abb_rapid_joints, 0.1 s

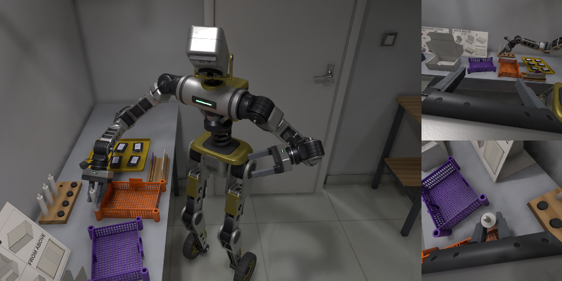R joints 27 44 -31 100 -137 61 12, 545 -246 116, 61 22 -76, 34 -94 0, 21. L joints -30 36 64 132 -55 83 -54, 274 310 344, 56 -79 -27, -83 -54 -14, 110. Torso joints 472. Base. Camera 1125 687 1070, -70 -45 -56, -54 84 -1
T_ROB_R: MoveAbsJ [26.6,43.9,-31.0,100.4,-136.5,60.9,11.5], vmax, fine, tool0;
T_ROB_R: g_MoveTo 20.8;
T_ROB_L: MoveAbsJ [-30.4,35.7,64.4,132.0,-55.5,82.9,-53.5], vmax, fine, tool0;
T_ROB_L: g_MoveTo 110.0;
Set_torso [472.4];
Set_base [0.0,0.0,0.0];

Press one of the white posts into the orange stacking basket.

T_ROB_R: MoveAbsJ [27.0,44.2,-30.9,101.3,-136.4,62.0,11.9], vmax, fine, tool0;
T_ROB_R: g_MoveTo 0.0;
T_ROB_L: MoveAbsJ [-30.4,35.8,64.7,131.9,-55.3,83.0,-53.5], vmax, fine, tool0;
